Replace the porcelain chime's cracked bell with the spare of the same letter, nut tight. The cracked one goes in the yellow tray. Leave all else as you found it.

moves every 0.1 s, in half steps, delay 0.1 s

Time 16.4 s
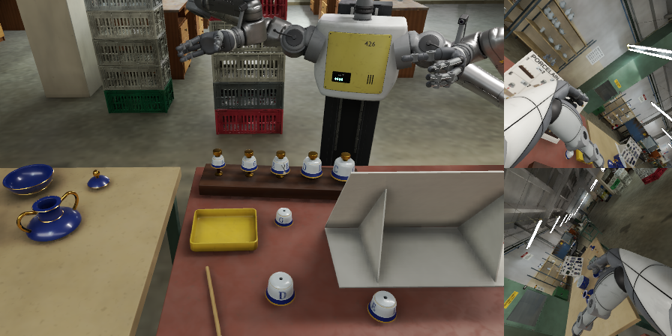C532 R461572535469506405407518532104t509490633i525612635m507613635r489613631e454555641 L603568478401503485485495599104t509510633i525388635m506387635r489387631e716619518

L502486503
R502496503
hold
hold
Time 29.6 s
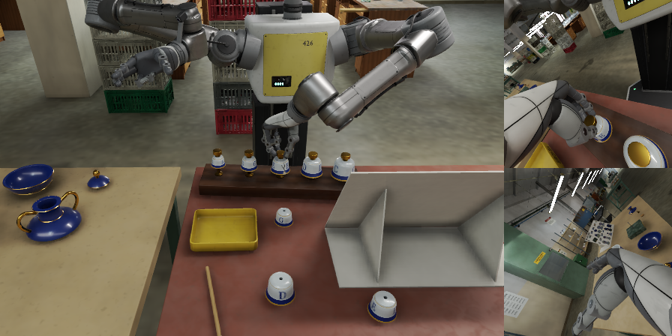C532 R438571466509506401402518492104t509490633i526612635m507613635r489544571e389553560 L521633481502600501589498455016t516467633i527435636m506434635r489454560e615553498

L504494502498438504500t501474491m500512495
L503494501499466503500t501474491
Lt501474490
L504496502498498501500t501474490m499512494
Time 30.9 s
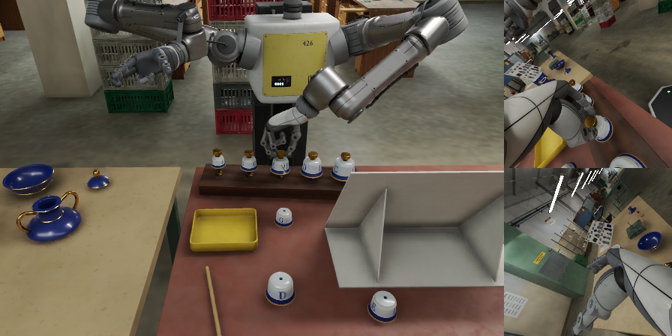C532 R438571466509506401402518493104t509490633i526612635m507613635r489544571e389553560 L521632481500600501597500476021t515469634i527432636m507432635r489454560e618550500

L502500503500582500500t499506500i499493500m500493500r500501503
L501500502500600500500t499504500i499493500m500493500r500502506
L499500503500606500500t500501500i499496499m500497500r500503507e405536477
L499498503501608497500r500501506
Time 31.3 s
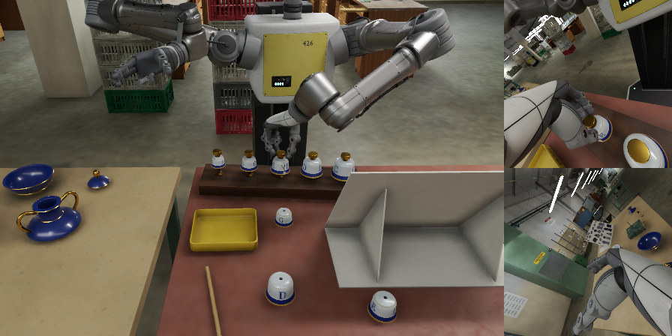C532 R438571466509506401402518493104t509490633i526612635m507613635r489544571e389553560 L521632481500600499563500423033t515474634i526425636m507425635r489456565e606560495

L500498504501608497500i500501500r500500505
L500498504499608498500r500500503
L502500503498608497500
L502498503498608497500r500500501
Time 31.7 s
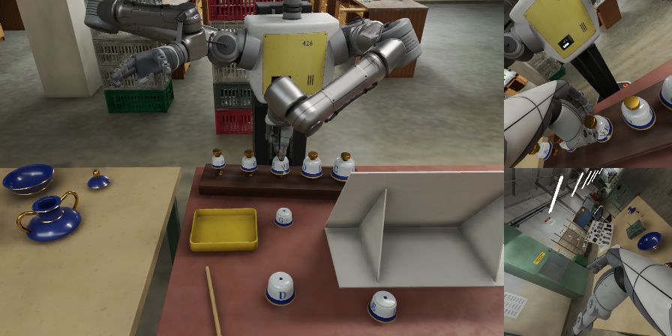C532 R437571466508506401402518493104t509490633i526612635m507613635r489544571e389553560 L521632481499600500488500401031t515473634i526426635m507425635r489456571e585562494

L500498504498608497500e418476518
L500498504498610497500
L502498503496608498500
L504498502497608499500
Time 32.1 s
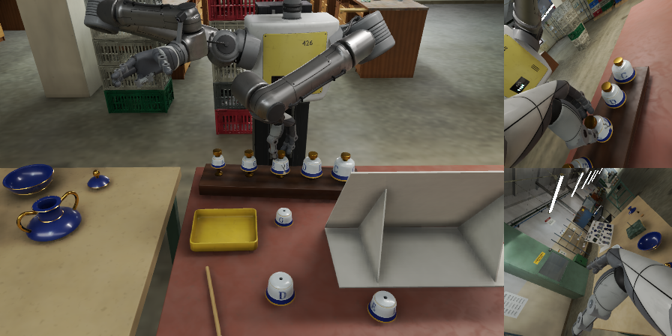C532 R437571466509506401402518493104t509490633i526612635m507613635r489544571e389554560 L521632481499600500419500441031t515473634i526426635m507425635r489456571e572555498

L503498501497608499500
L501498502497608499500
L501498502497610499500e506448518
L501496502497610499500
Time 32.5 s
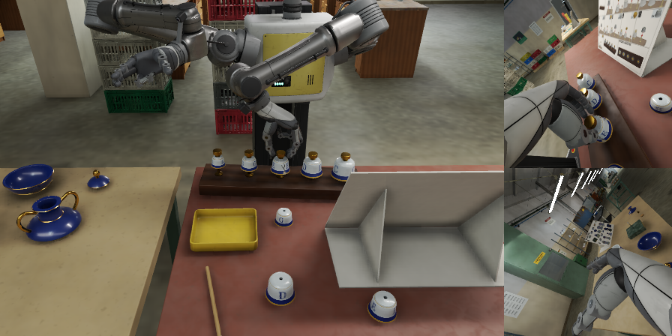C532 R437571466509506401402518492104t509490633i526612635m507613635r489544571e389554560 L521633481499600500401499517031t515473634i526426635m507425635r489456571e572545501

L502496503499608498500
L504496502500608500500
L503498501498608501500
L502498503498608501500
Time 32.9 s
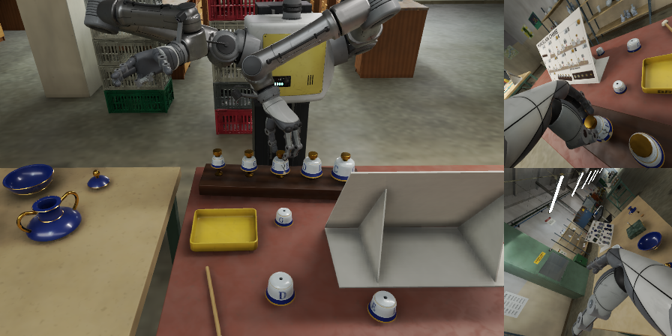C532 R437571466509506401402518492104t509490633i526612635m507613635r489544571e389554560 L521632481500600501445499584031t515473634i526426635m507425635r489456571e583537502

L502498503499608503500e589488501
L502498503501608502500
L502498503501608502500
L502498503500604504500e601520503
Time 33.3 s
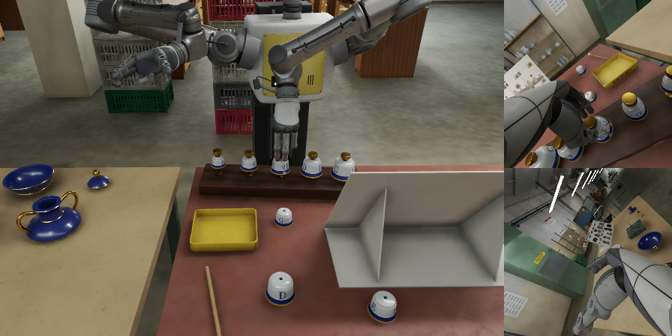C532 R438571466509506401402518492104t509490633i526612635m507613635r489544571e389553560 L521632481501600501523499597031t515473634i526426635m507425635r489456571e603536503

L504498502500586504500
L504496502502562503500
L502496503502534503500
L501498502
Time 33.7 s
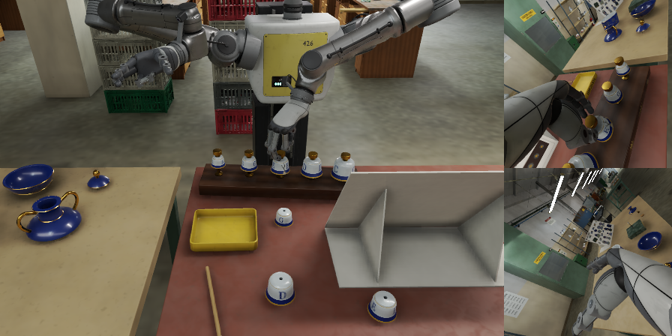C532 R438571466509506401402518492104t509490633i526612635m507613635r489544571e389553560 L521632481501600501572499570031t515473634i526426635m507425635r489456571e615539503

hold
hold
L502500503i500502500m500502500
L502500503498500501500t501496500i500505500m500505500
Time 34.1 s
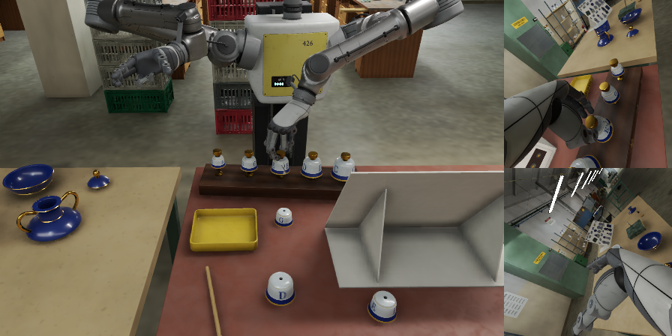C532 R438571466509506401402518493104t509490633i526612635m507613635r489544571e389553560 L521632481500600501573499568031t515473634i526426635m507426635r489456571e616540503

hold
L500498504500498500500i500505500m500505500
L501498502500496500500t500497501i500505500m500505500
L501498502500494500500i500505500m500505500
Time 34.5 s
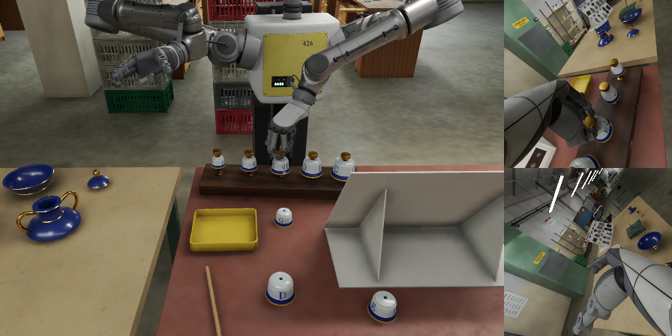C532 R438571466509506401402518493104t509490633i526612635m507613635r489544571e389553560 L521632481500600500572500569021t515469634i526432636m507432635r489456571e616539503

L502500503500488500500t500501500i499501500m500501500
L502500503500478500500t501489497i499505498m500504498r500500499
L502500503500460500500t502479492i498510496m500509495r500500497
L502498503500442500500t503472490i498514495m499513494
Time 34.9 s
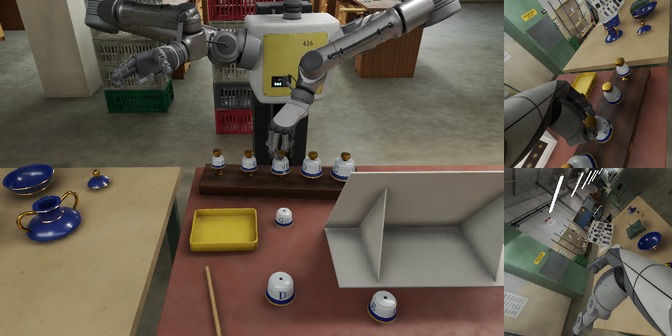C532 R438571466509506401402518493104t509490633i526612635m507613635r489544571e389553560 L521633481500600501558499581018t516468634i526434635m507433635r489456570e612538503

L502498503499420498500t503473490r500500497
L501498502499402498500t502474490i497515495m499513494r500500497e399486497
L501498502499394498500t502474490r500500497
L501498502499394498500t502473490i497514495m500512495r500500497
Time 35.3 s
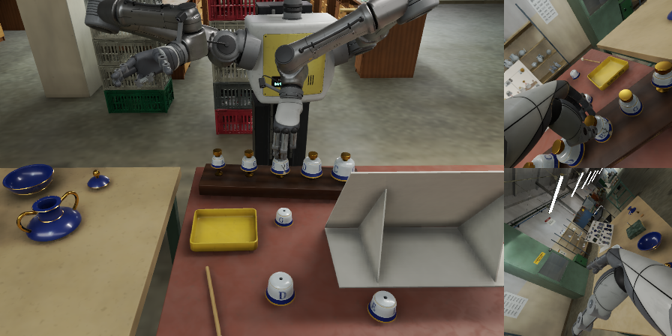C532 R437571466508506401402518493104t509490633i526612635m507613635r489544571e389554560 L521633481499600501494499600017t516467634i526434635m506434635r489456566e594536503

L501498502499394498500t502473490r500499497
L501498502499394498500t502473490r500499497
L501498502501394497500t502473490r500499497
L501498502501394497500t502473490
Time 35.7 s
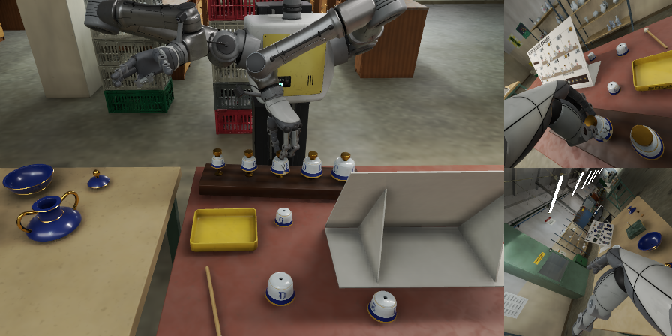C532 R437571466508506401402518493104t509490633i526612635m507613635r489544571e389554560 L521632481499600500425499566017t516467634i526434635m507434635r489455562e577541502

L501498502501392497500t502473490r500499498e450542494
L501498502500392500500t502473490
L501498502500394500500t502473490r500499499
L503498501501394502500t502473490e486534492
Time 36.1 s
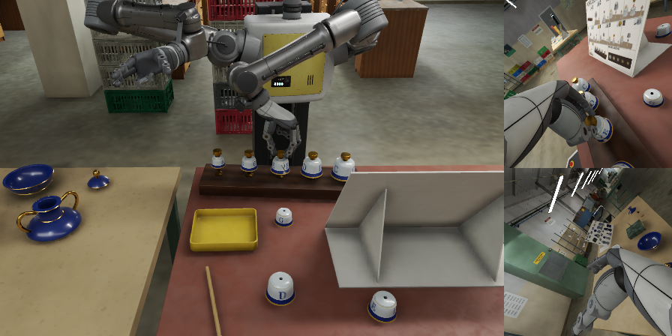C532 R437571466509506401402518493104t509490633i526612635m507613635r489544571e389554560 L521632481500600499400500492017t516467634i526434635m507434635r489454560e570550500

L503498501501394502500t502473490
L501498502500394500500t502473490
L503498501501392502500t502473490e536538482
L503498501499394503500t502473490
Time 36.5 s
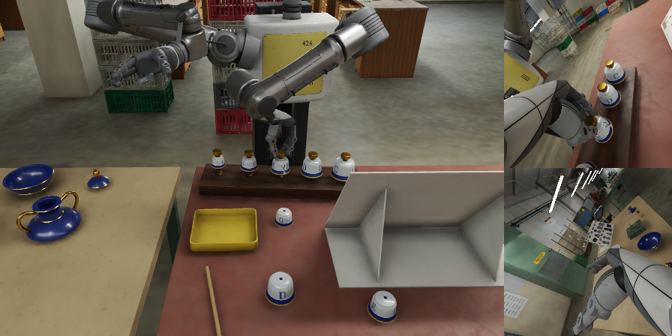C532 R437571466509506401402518493104t509490633i526612635m507613635r489544571e389554560 L521632481501600500436500423017t516467634i526434635m507434635r489454560e574557497

L503498501499394503500t502473490
L503498501501394502500t502473490
L503498501501392502500t502473490
L503498501499392503500t502473490
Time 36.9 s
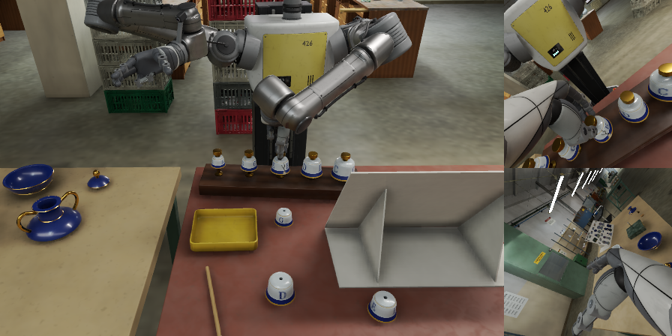C532 R437571466509506401402518492104t509490633i526612635m507613635r489544571e389553560 L521632481502600500510500400017t516467634i526434635m507434635r489454560e590559494

L503498501500392504500t502473490
L503498501500392504500t502473490
L504498502499392503500t502473490
L504496502499398503500t502473490
